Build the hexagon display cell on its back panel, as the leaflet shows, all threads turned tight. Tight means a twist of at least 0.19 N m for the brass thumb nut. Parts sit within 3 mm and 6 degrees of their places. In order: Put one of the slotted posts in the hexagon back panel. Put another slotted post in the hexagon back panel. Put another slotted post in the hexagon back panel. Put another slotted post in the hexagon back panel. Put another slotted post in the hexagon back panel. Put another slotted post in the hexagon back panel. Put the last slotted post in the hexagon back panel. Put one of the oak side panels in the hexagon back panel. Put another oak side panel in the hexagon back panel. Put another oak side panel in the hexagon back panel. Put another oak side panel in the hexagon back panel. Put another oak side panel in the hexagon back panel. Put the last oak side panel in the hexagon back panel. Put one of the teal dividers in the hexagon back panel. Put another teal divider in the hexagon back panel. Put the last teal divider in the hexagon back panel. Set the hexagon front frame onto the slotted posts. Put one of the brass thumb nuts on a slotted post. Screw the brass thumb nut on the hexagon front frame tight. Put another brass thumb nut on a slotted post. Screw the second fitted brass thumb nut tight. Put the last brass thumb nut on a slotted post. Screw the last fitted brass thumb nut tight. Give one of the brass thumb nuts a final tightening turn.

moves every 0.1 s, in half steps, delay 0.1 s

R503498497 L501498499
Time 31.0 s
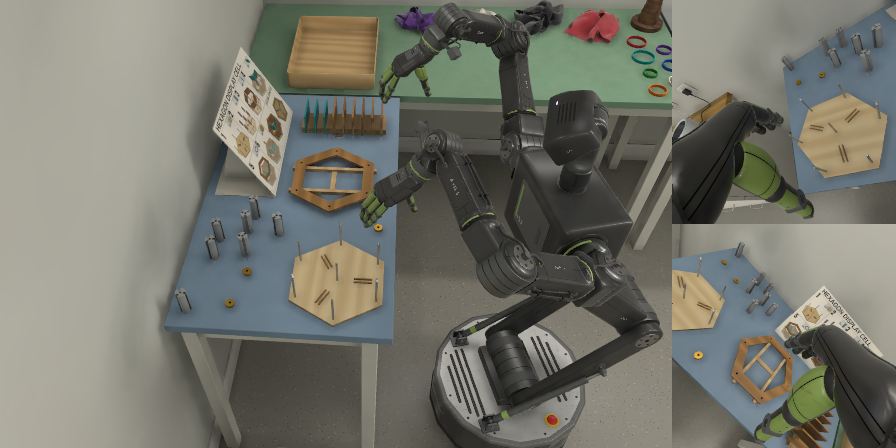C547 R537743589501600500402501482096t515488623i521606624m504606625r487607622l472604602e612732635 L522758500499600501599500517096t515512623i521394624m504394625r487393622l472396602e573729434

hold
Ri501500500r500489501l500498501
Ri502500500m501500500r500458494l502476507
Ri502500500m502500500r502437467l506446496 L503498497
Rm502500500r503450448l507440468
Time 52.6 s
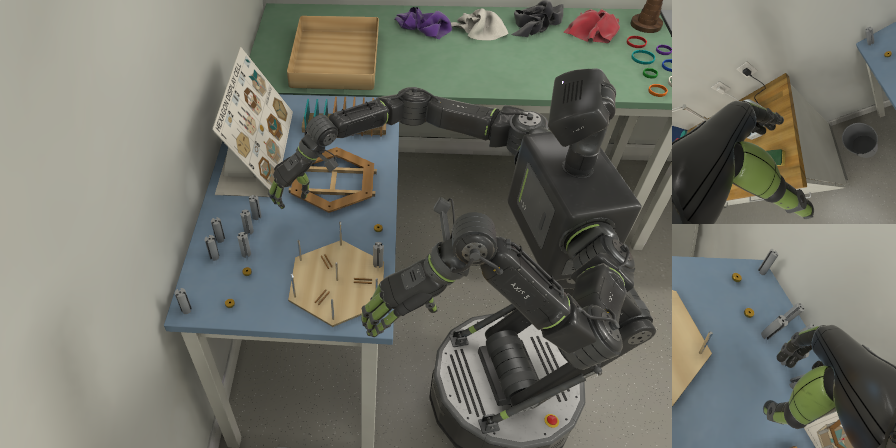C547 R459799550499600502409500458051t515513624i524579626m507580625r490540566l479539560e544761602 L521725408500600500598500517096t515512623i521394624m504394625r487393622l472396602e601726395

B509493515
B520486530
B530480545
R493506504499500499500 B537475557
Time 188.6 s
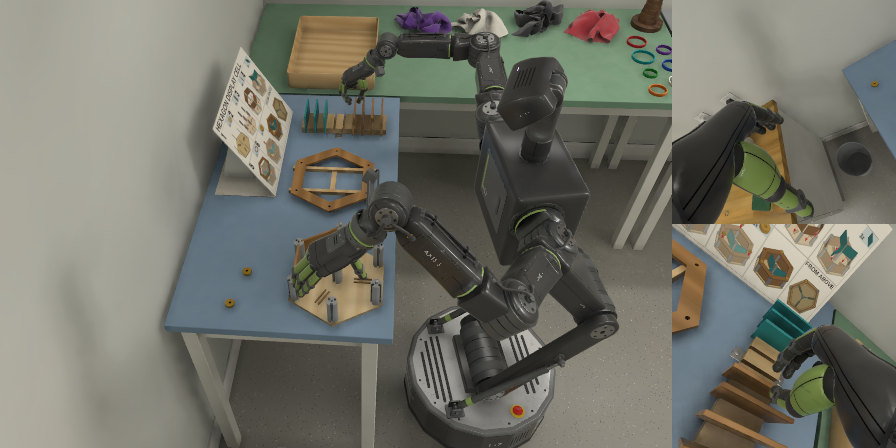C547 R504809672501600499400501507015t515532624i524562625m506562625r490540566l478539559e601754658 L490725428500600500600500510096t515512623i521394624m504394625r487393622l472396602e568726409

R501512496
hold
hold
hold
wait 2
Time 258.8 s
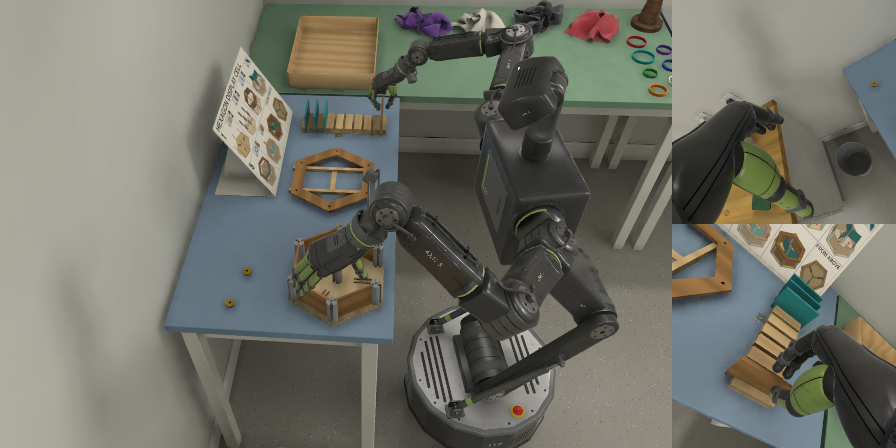C547 R528813670500600499400500508015t515532624i523562626m506562625r490540566l479539560e622745653 L490725428500600500600500510096t515512623i521394624m504394625r487393622l472396602e568725409

R501506499
hold
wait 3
R500498497
R500498494
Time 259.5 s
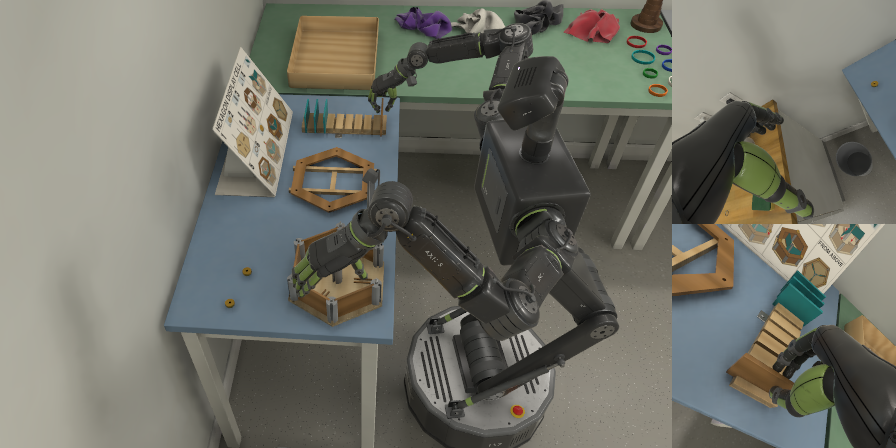C547 R528815670500600499400500508015t515532624i523562626m506562625r490540566l479539560e622745653 L490725428500600500600500510096t515512623i521394624m504394625r487393622l472396602e568725409

hold
hold
hold
R500496500t500505500i500493499m500495500
hold
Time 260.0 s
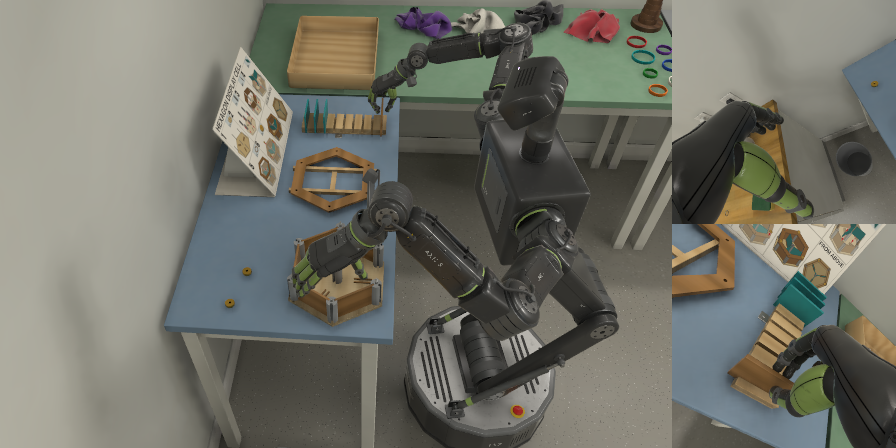C547 R527815669500600499400500508013t515533624i523561626m506561625r490540566l479539560e622745653 L490725428500600500600500510096t515512623i521394624m504394625r487393622l472396602e568725409

Rt500505500i500494500m500495500
R499498499500502500500t500505500i500495500m500495500
Rt500505500i500495500m500495500
Rt500500499i500500499m500497500
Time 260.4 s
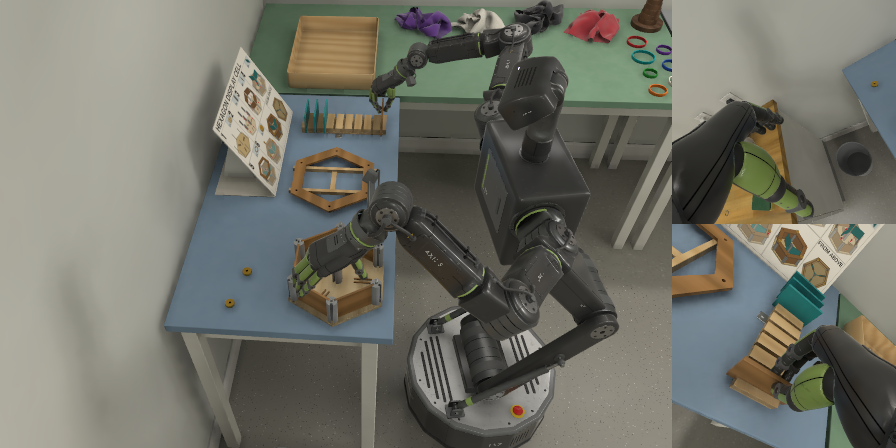C547 R527815670500600499400500509003t515537625i524555626m506555626r490540566l479539560e622744653 L490725428500600500600500510096t515512623i521394624m504394625r487393622l472396602e568725409

Rt501506498i499497499m500499499
R501494499t501511496i499496498m500497497r500500497l500500497
R501476499l501500497
R501454499i499495498m500496498r500500497
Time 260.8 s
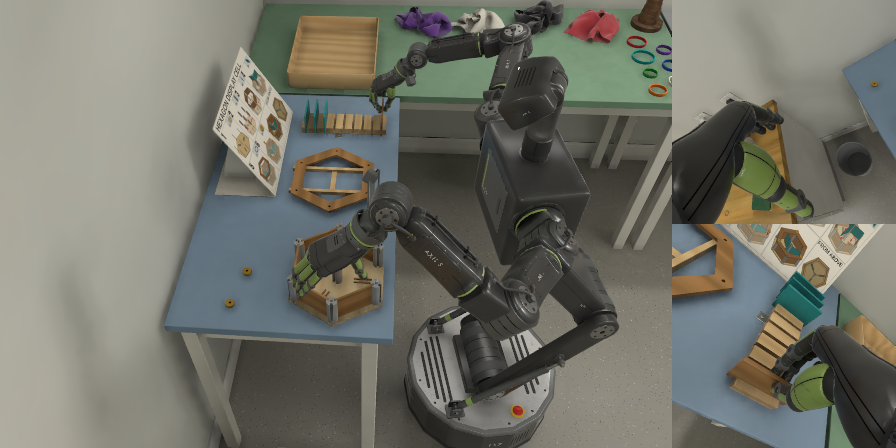C547 R527814670500600499400500509002t515538624i524554626m506555625r490540564l479539558e622744653 L490725428500600500600500510096t515512623i521394624m504394625r487393622l472396602e568725409

R502432493r500500497l501501497
R500414486
R495406469r500500497l500500498e509490494
R490410446499500499500r500500497l500500498e503492497
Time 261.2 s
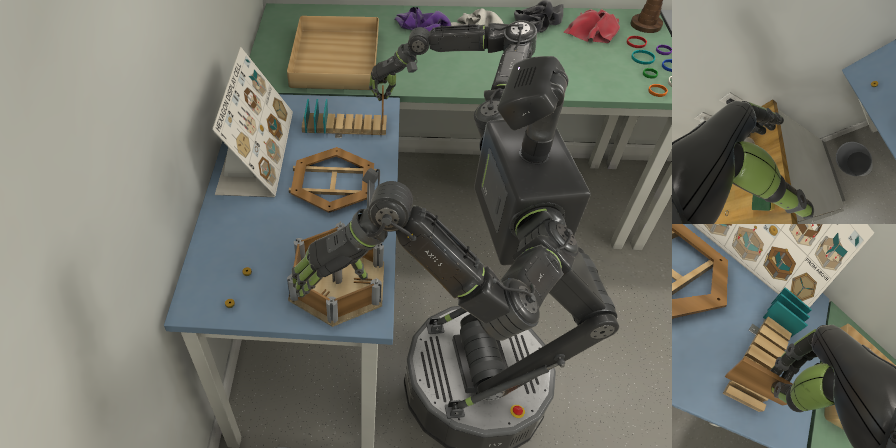C547 R527799668500600500400500509002t515538624i524554626m507555625r490540561l479540555e624742652 L490725428500600500600500510096t515512623i521394624m504394625r487393622l472396602e568725409

R484426423
R479448406
R476472395r500501498l500501498
R476486392
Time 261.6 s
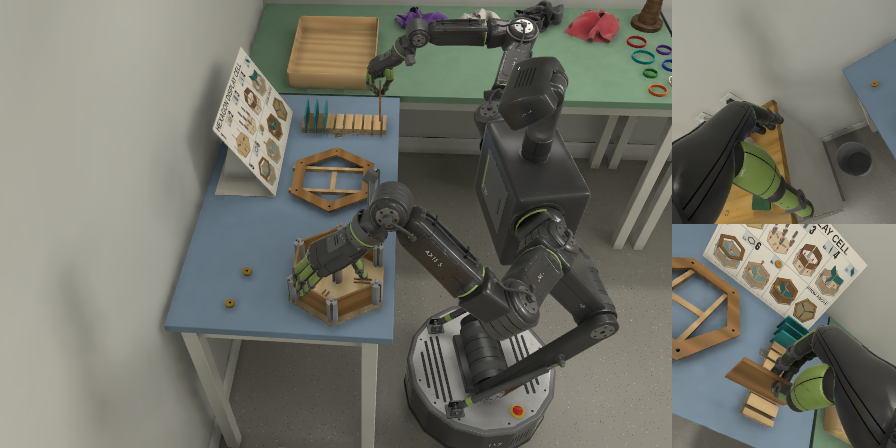C547 R523785650501600499400501509002t515538624i524554626m507555625r490540558l479540553e623739651 L490725428500600500600500510096t515512623i521394624m504394625r487393622l472396602e568725409

R478494391
R479498389497498500500r499502499l500501499
R479498389e436522520
R480498391497500500500e419538523
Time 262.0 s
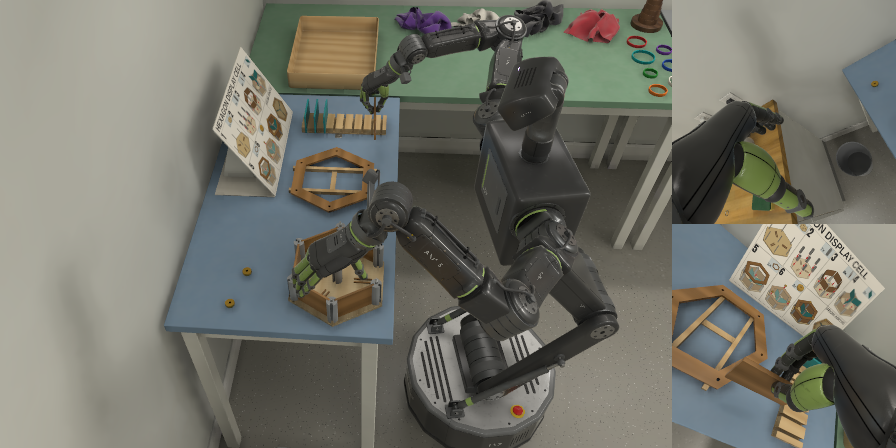C547 R518784623501600499400501508002t515538624i524554626m507555625r490542556l478542551e611740655 L490725428500600500600500510096t515512623i521394624m504394625r487393622l472396602e568725409

R483498391
R485498389
R488500389497500500500
R489500391
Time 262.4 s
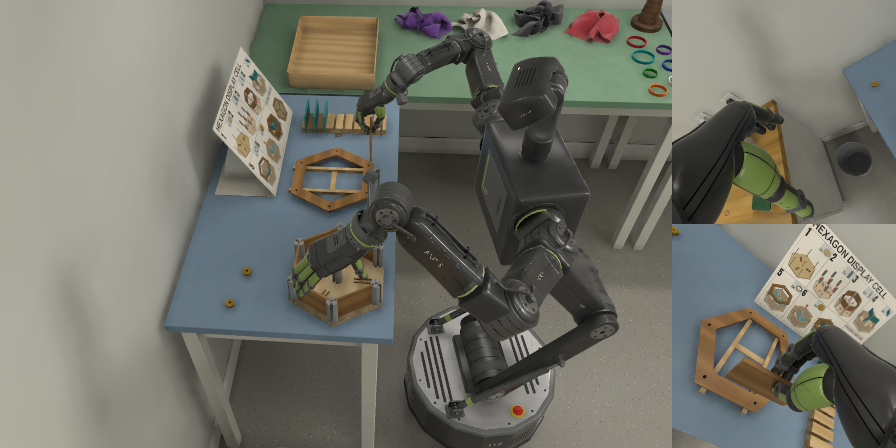C547 R515784602501600498400501508002t515538624i524554626m507555625r490542556l478542551e593750658 L490725428500600500600500510096t515512623i521394624m504394625r487393622l472396602e568725409

R490498390e328590441
R493498387499500501500e344554425
R498498385e367510420
R502498387e384480418
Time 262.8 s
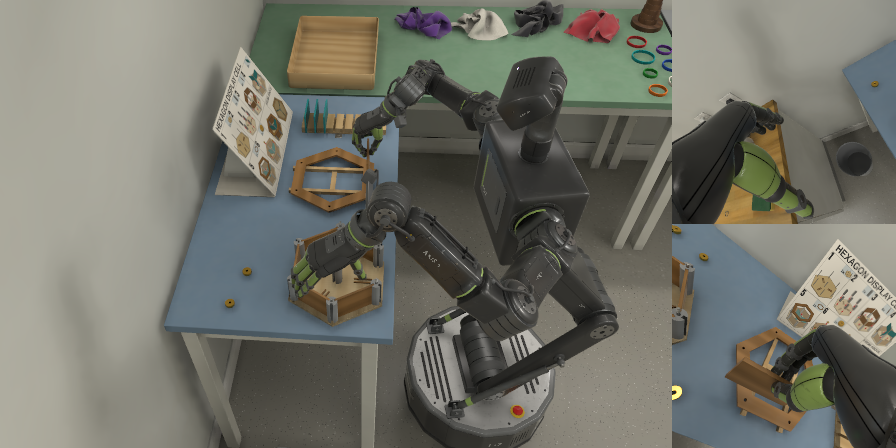C547 R512784578500600497400501508002t515538624i524554626m507555625r490542556l478542551e558768647 L490726428500600500600500510096t515512623i521394624m504394625r487393622l472396602e568725409

R503496388e399460419
R505498390499500499500e412450412
R507498390e425440408 Le499498501
R509498388497500500500e438430407
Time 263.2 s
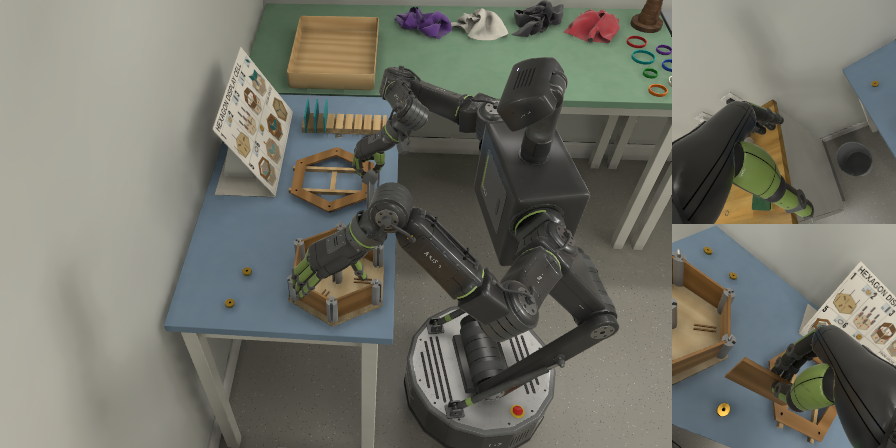C547 R513784554501600497400501509002t515538624i524554626m507555625r490542556l478542551e535761628 L490725428500600500600500510096t515512623i521394624m504394625r487393622l472396602e568725409

R510498390e451426403
R512498391t502509498m499495498r500501500e462426398
R512498391e475422396
R513498393497498500500e489422397
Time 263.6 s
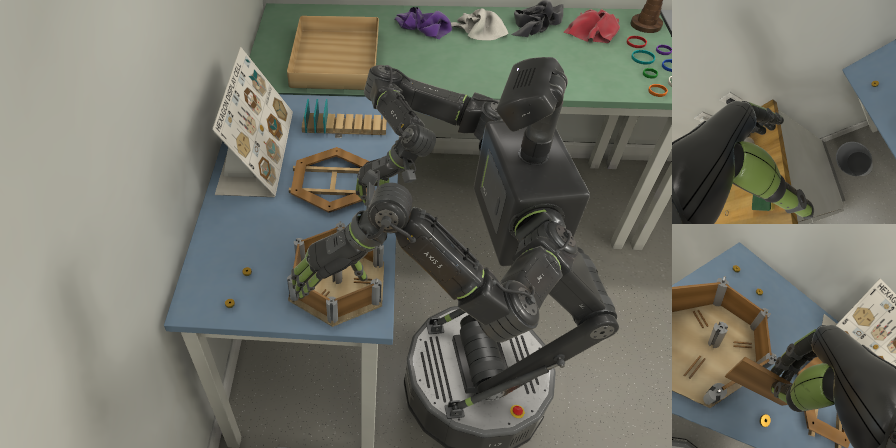C547 R515784526500600497400501509002t515538625i524554626m506555625r490543556l478542551e522741600 L490726427500600500600500510096t515512623i521394624m504394625r487393622l472396602e568725408

R511500403e496440404
R508504414497500500500e496474412
R507514435e494500431
R505524459
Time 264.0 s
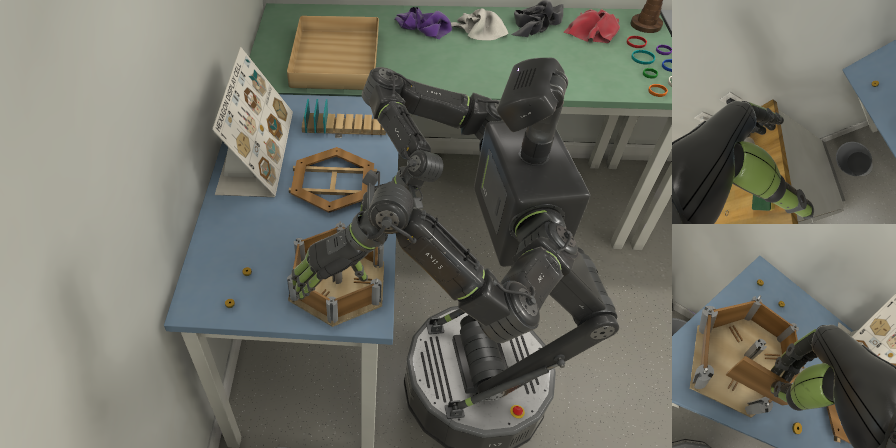C547 R516786508500600496400501509002t515538625i524554626m506555625r490543556l478542551e522733585 L490726427500600500600500510096t515512623i521394624m504394625r487393622l472396602e568725408

R505524482
R503522497
R503512503
R503502503
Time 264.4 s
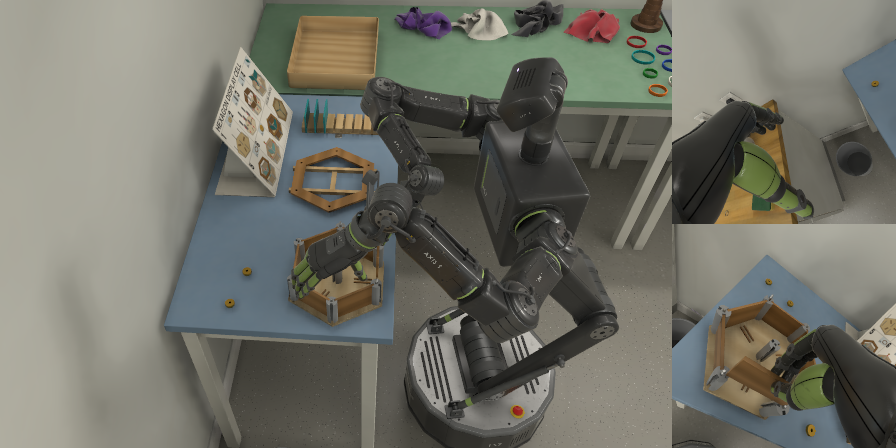C547 R517791504501600496400501509002t515538625i524554626m506555625r490543556l478542551e521735578 L490725428500600500600500510096t515512623i521394624m504394625r487393622l472396602e568725409

hold
hold
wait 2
R503498506
hold
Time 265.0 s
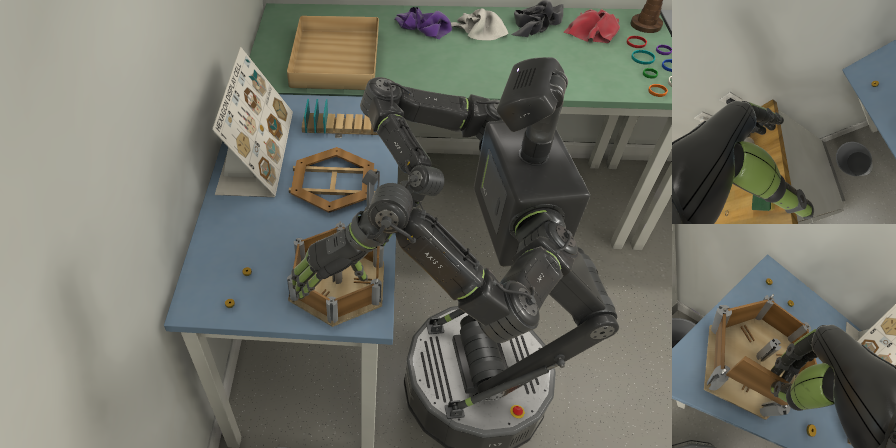C547 R517791504500600496400501508002t515538625i524554626m506555625r490543556l478542551e520736578 L490725427500600500600500510096t515512623i521394624m504394625r487393622l472396602e568725408

R501498504
hold
hold
Rt501509497l501500501
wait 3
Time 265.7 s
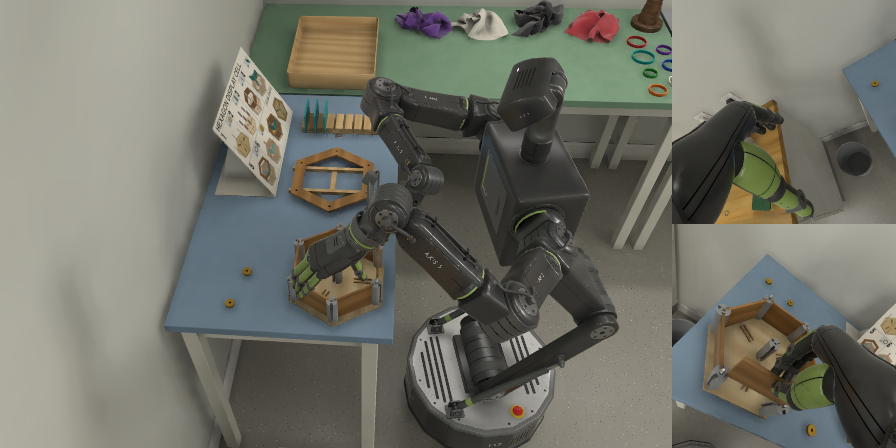C547 R517791505500600496400501508002t515538625i524554626m506555625r490543556l479542551e520736579 L490725427500600500600500510096t515512623i521394624m504394625r487393622l472396602e568725408

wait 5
R503500503
R501504501499502501500
R501508501
R501506501499502501500
R503504503499502501500
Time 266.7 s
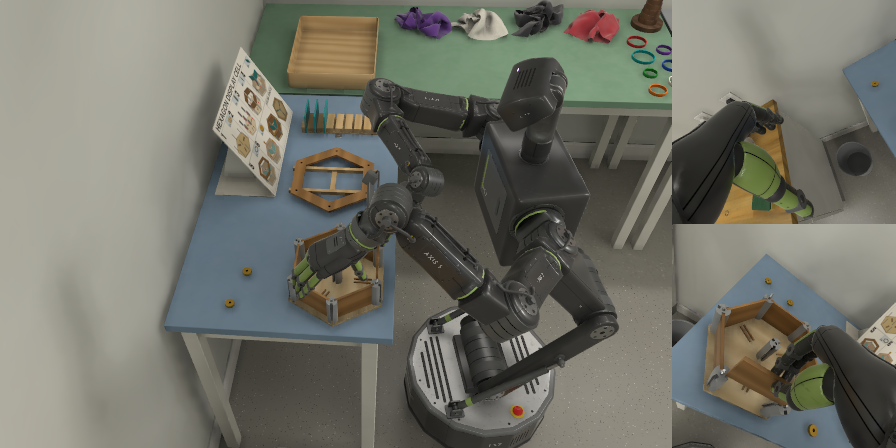C547 R517793505500600495400500509002t515538625i524554626m506555625r490543556l479542551e520737578 L490725427500600500600500510096t515512623i521394624m504394625r487393622l472396602e568725408

R501506504
R501506504
R501504507
R503504506
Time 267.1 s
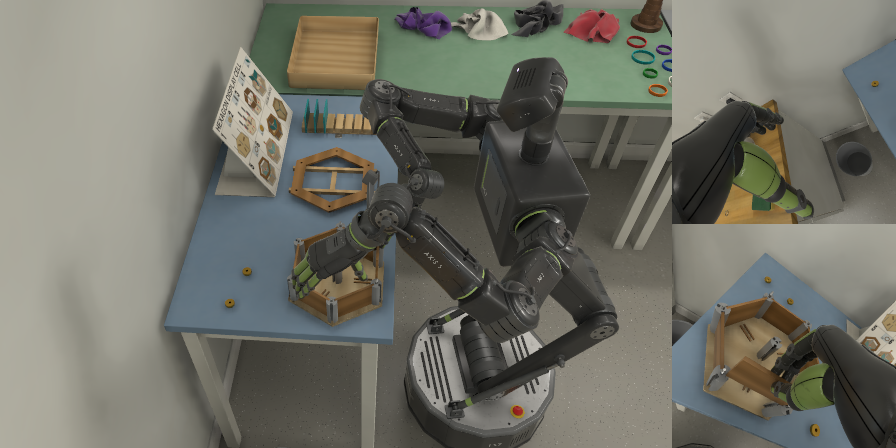C547 R517794505499600495401500510002t515538625i524554626m506555625r490543556l479542551e520738579 L490725427500600500600500510096t515512623i521394624m504394625r487393622l472396602e568725408

R503506506
R503506503
R501506501
hold
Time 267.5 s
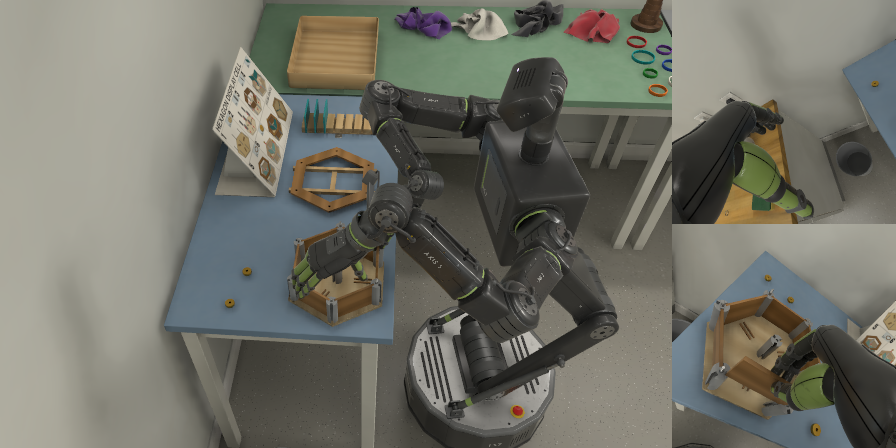C547 R517796505499600495401500510002t515538625i524554626m506555625r490543556l479542551e520739579 L490725428500600500600500510096t515512623i521394624m504394625r487393622l472396602e568725408

R503500503
R503498503
hold
hold
R501506496507500499500
